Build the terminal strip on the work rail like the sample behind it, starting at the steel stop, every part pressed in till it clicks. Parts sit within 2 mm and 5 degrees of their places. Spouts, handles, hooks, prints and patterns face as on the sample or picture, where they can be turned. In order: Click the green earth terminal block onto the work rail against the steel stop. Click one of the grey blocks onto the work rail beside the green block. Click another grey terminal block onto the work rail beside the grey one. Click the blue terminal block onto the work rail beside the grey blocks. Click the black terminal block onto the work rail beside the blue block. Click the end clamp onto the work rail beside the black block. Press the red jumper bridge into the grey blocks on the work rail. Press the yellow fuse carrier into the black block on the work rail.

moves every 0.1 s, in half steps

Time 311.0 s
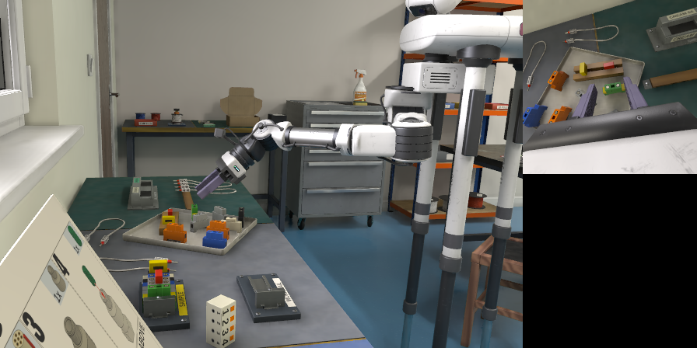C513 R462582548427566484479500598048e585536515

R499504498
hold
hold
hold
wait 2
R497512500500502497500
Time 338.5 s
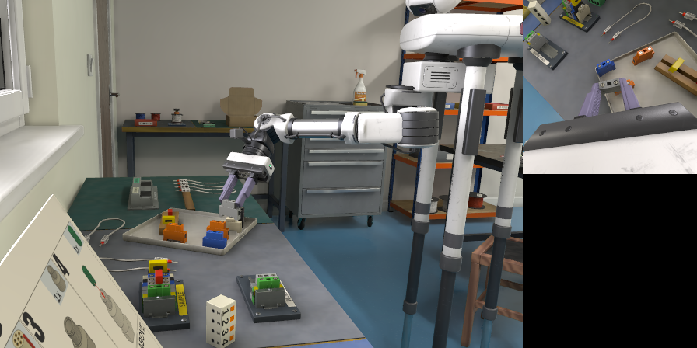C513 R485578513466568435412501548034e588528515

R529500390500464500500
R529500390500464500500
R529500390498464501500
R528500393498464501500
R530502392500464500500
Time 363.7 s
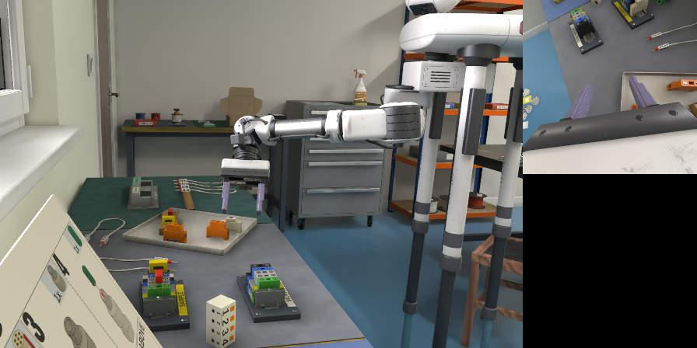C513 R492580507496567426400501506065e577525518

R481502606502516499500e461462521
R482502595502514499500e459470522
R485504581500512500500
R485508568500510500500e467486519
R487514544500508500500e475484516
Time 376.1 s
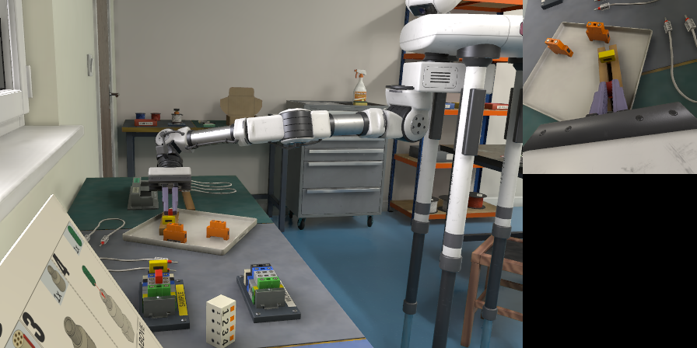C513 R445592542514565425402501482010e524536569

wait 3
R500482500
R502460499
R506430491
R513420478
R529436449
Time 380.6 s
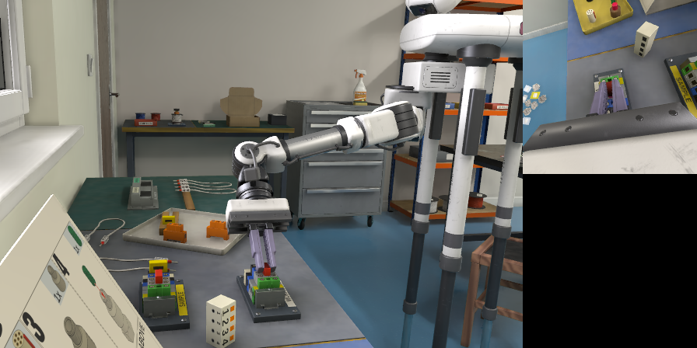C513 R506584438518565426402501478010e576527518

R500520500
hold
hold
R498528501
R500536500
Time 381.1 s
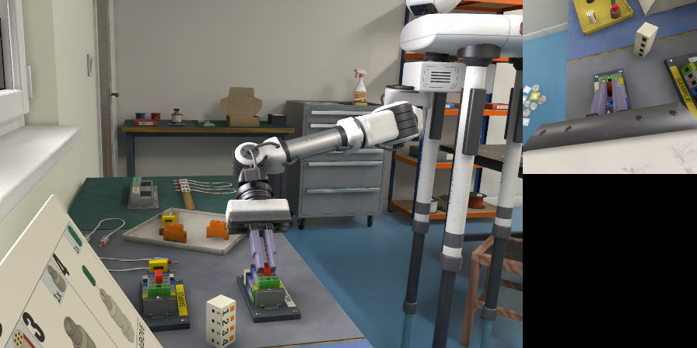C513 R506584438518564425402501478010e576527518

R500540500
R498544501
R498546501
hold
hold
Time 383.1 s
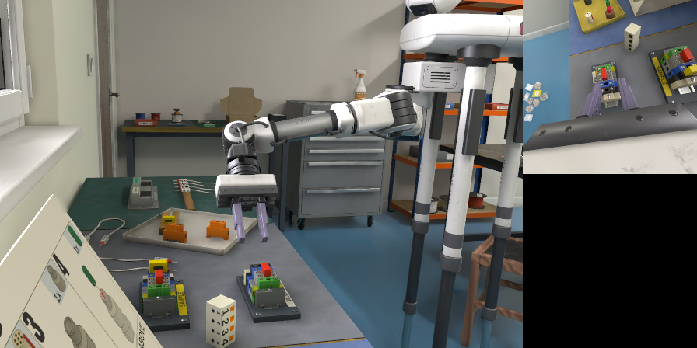C513 R498575452517565426402501479037e575521520

R440500594500502500500
R440502594500502500500
R440502594500502500500
R440502594502502499500
R440502594502502499500
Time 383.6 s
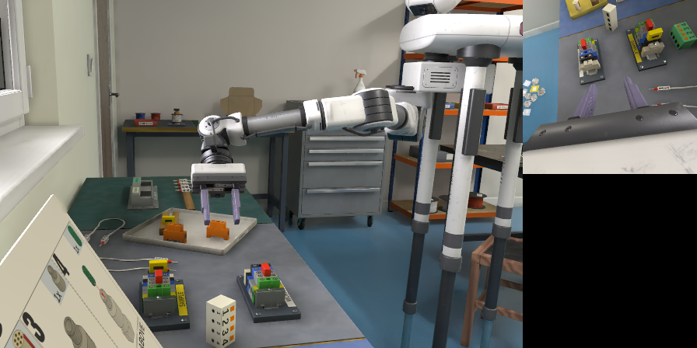C513 R482576476515565425402501481048e564520525

R440500594500502500500
R440500594500504500500
R441502595
R440502594500502500500
R438500595500502500500
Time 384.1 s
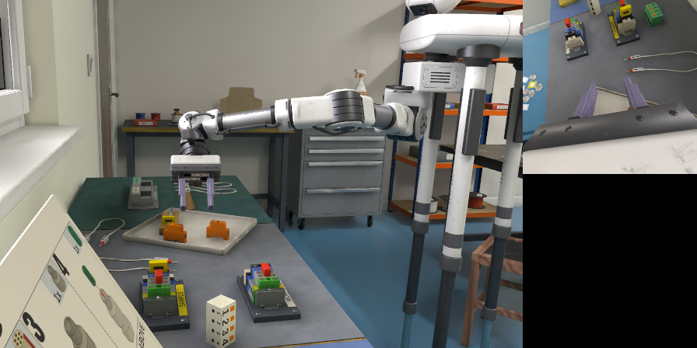C513 R467576500514565425401501483048e549522535

R440500594500504500500
R441500593
R443502589
R446504582500502500500
R454506569
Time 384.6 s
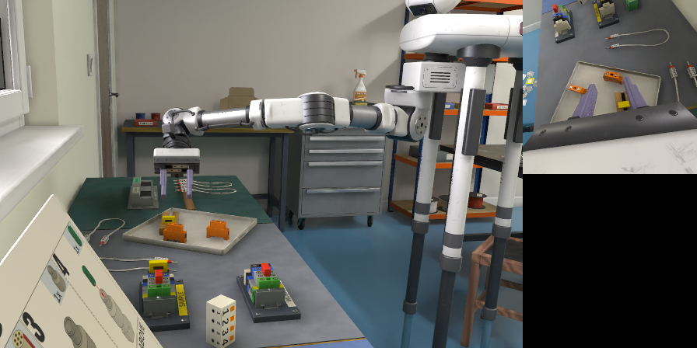C513 R452576522512564424401501485048e534525551

R463510554500504500500
R475518533
R483524515
R493518500
R496508498
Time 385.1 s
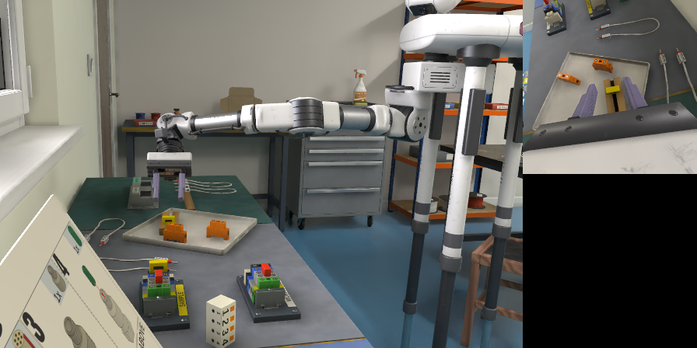C513 R447580528511564424401501487048e529528559

R500502497
hold
hold
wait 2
R502516496502500499495
R502530493
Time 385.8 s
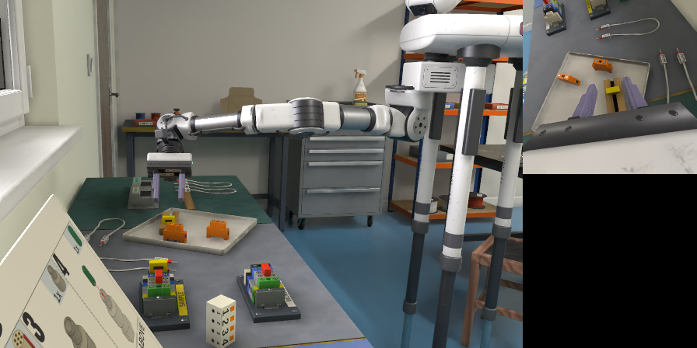C513 R447581528511565424401501487048e529529559

R503542490
R503542490
R501538492
R501530494
R499516498
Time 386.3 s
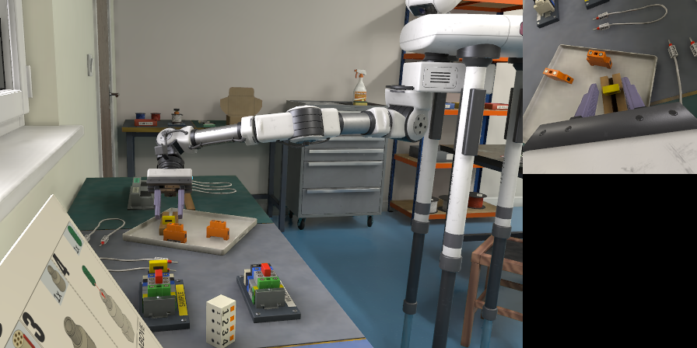C513 R447590525511565425401502487043e529534559

R500508500
hold
R500502500
R500500500500500500473
hold
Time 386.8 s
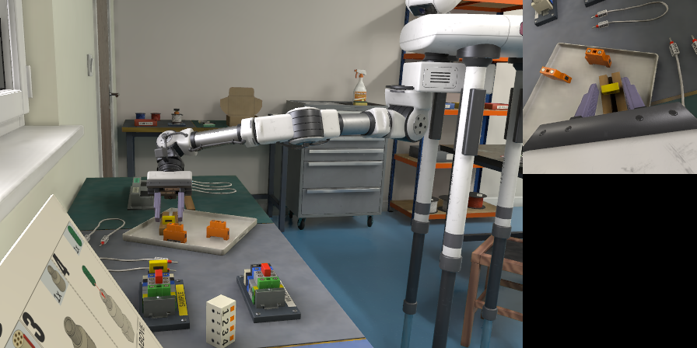C513 R447591525511565425401501487043e529535559

R500502500
hold
hold
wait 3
R500482500
R502460499
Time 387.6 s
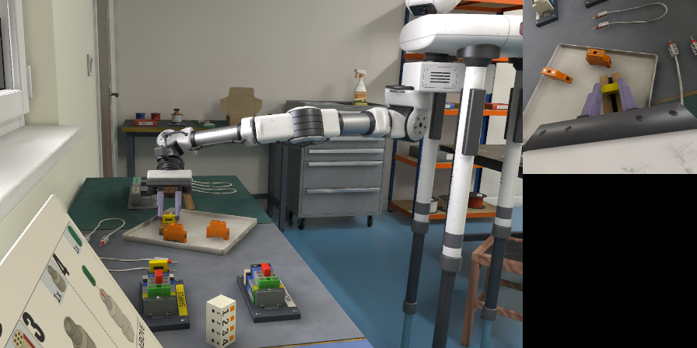C513 R447589525511565425401502487028e529534559

R507432490
R516420478
R536436451500498500500
R554464425500496500500
R566488407500496500500
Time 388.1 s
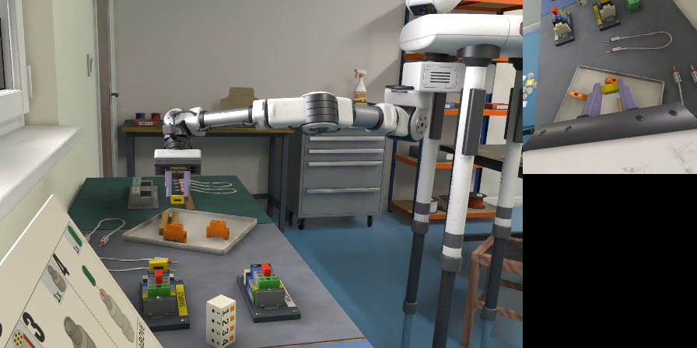C513 R456576514512565425401501485028e536524549

R566496404500496500500
R568500406
R568500406500496500500
R568498406
R568498406500496500500
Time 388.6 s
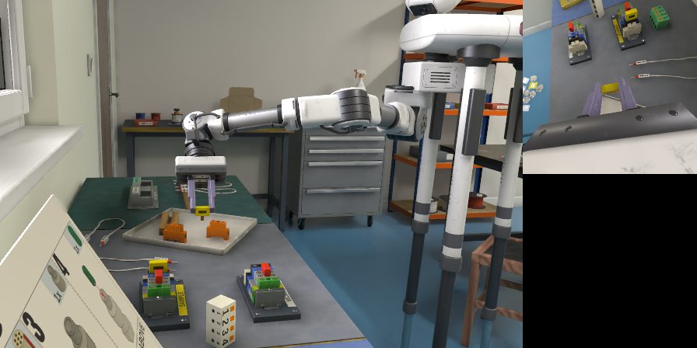C513 R474575490514565425401501483028e553521532

R568500406
R569500405497496500500
R568500406
R567500409500498500500
R565500410500496500500
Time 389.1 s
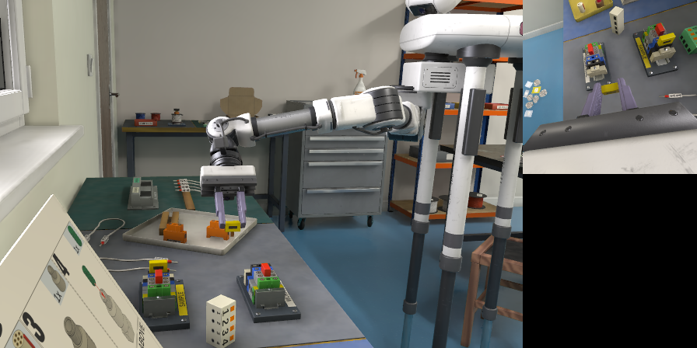C513 R491576466516565426402502480028e568519523

R562500415
R550502426
R542506439
R530508453500498500500
R520510466
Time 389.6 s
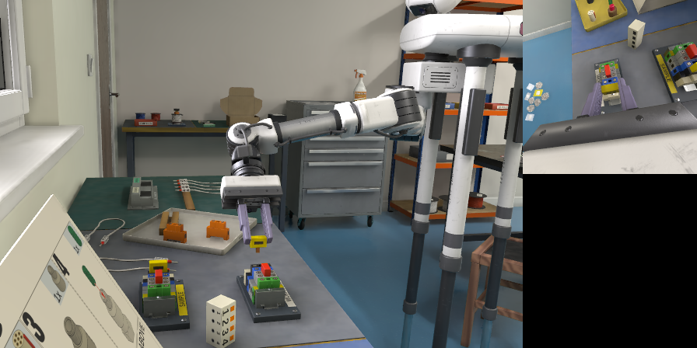C513 R503577450518565426402502478028e577520519

R509510479
R505508489
hold
R500500500
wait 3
R502508496
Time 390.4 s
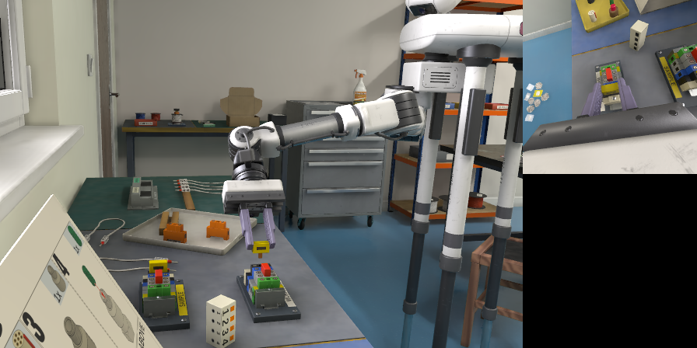C513 R503578448518565426402502478028e578521519

R504516492498500501500
R502518493
R500516497
R499516498
R500518500
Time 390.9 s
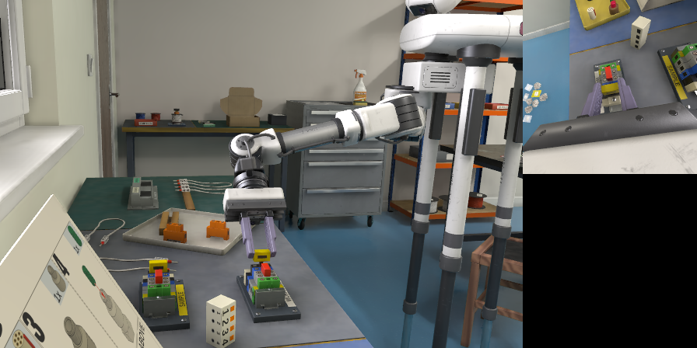C513 R504582447517564425402501478028e578523518

R500518500
R500516500
R500518500
R500524500
R500528500
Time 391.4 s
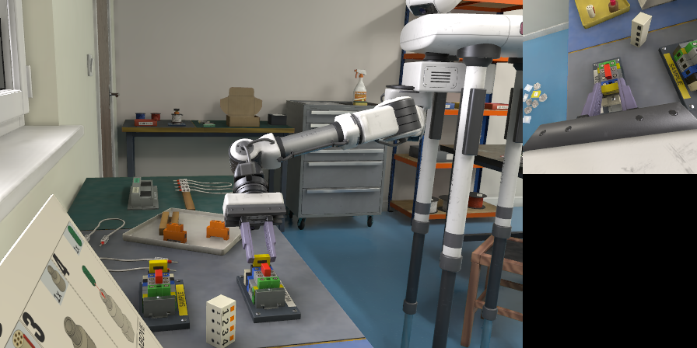C513 R504584447518564425402501478028e577525518

R500532500
R500534500
hold
hold
R500524500506500501500
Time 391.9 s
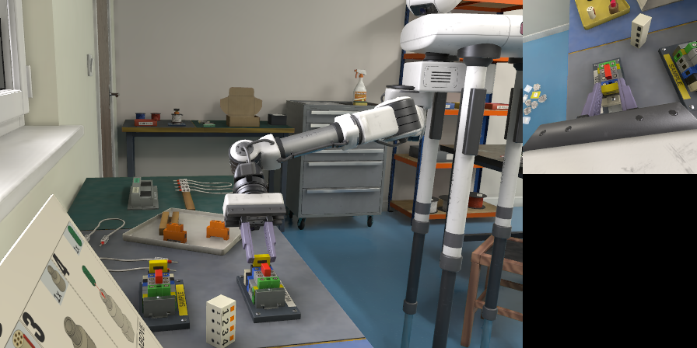C513 R504584447517562424402501478028e577525518

R500514500
R500508500
R500504500503500500512
hold
R498502501
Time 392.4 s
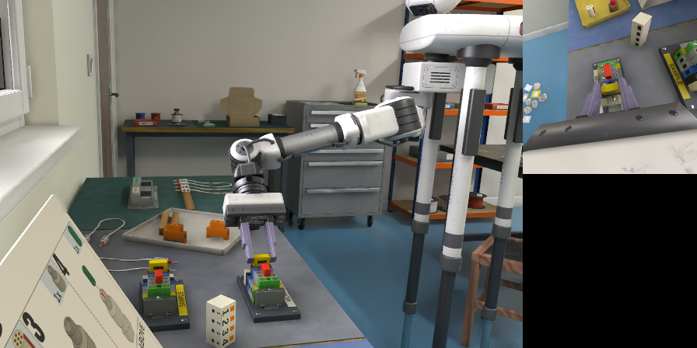C513 R504584447518564425402501478038e577525518

hold
R500498500
hold
hold
hold
R498486507
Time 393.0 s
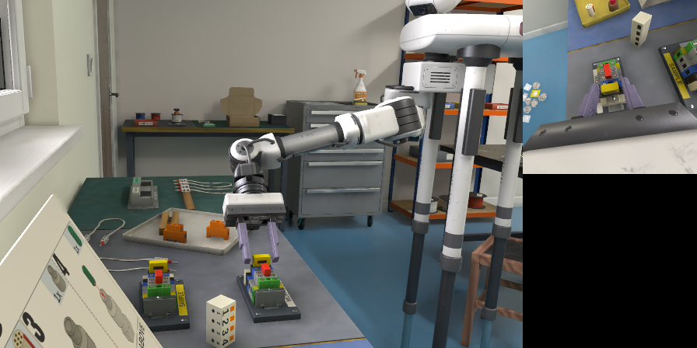C513 R504584447517564425402501478040e577524518

R496468515
R493446525
R494432532500500500520
R493426538
R493428538
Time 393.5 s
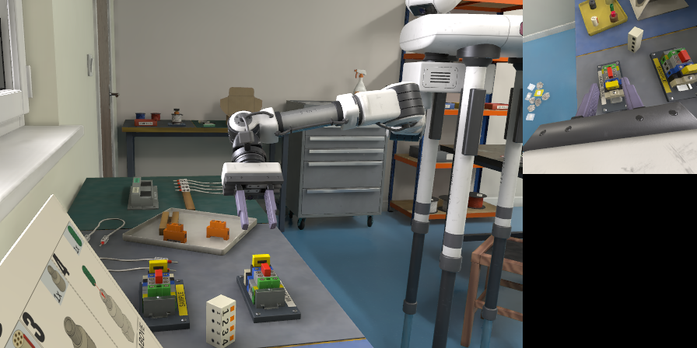C513 R502569455517564425402501478040e579516519

R492438533
R493448528
R495460521
R496472515
R499482508
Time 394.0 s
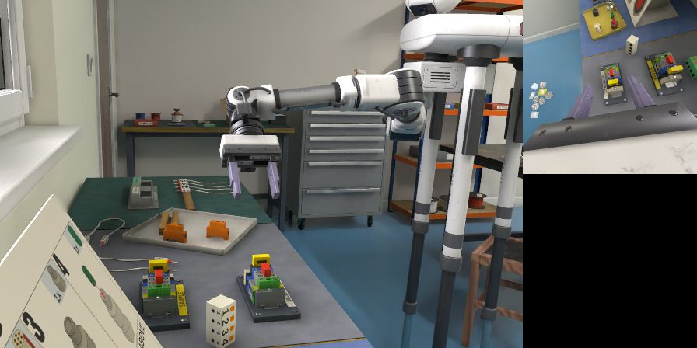C513 R501558460517564425402501478060e579509521

R498492504
R500498500
R500500500
hold
hold
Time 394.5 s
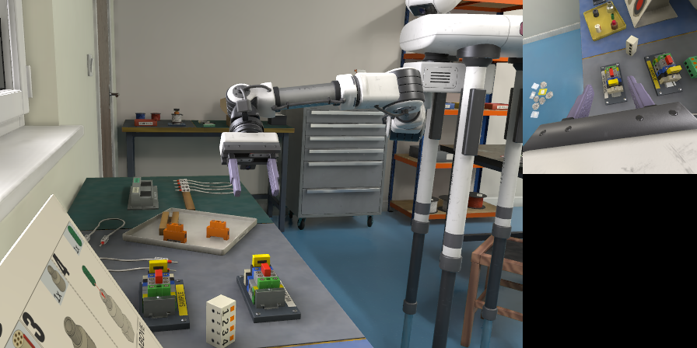C513 R501557461517564425402501478060e579509521

hold
hold
hold
hold
hold
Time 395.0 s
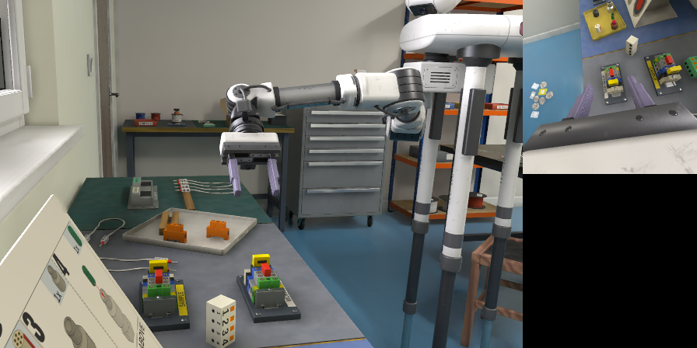C513 R501557461517564425402501478060e579509521

done
